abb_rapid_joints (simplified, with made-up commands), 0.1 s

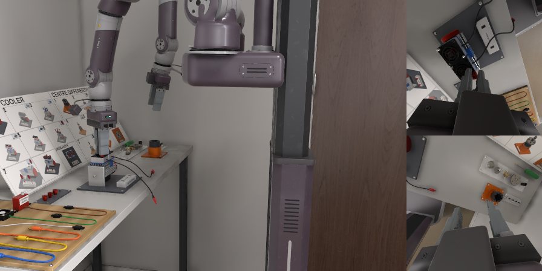R joints 23 8 57 113 4 -13 -58, 322 -305 984, 24 -12 -96, 48 -85 22, 52. L joints -28 49 39 73 1 18 -106, 410 -2 877, -1 0 -100, -73 68 0, 12. Torso joints 852. Base. Camera -41 1166 1159, 12 -97 -19, -99 -12 1
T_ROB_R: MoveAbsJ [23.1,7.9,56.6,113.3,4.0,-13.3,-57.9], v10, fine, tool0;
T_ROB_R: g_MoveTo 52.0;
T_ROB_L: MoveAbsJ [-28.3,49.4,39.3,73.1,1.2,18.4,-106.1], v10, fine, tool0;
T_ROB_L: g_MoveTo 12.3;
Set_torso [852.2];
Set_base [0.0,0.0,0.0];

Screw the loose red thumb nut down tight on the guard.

T_ROB_L: MoveAbsJ [-28.3,49.5,39.1,73.1,1.2,18.4,-98.4], v10, fine, tool0;
T_ROB_L: g_MoveTo 6.7;
Set_base [-0.1,-0.1,0.0];
